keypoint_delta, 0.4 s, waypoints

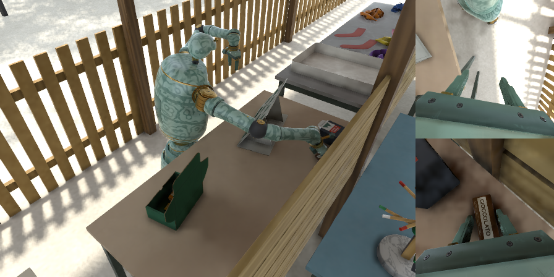R 606 1162 1210, 51 84 17, 31 0 -95, 51. L 146 959 1882, 0 100 0, -49 0 87, 69. Base. Camera 1178, -2 65 76, 100 3 0

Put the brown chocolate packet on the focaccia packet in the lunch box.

R501501500501499495497499506 L500500500 B500500500
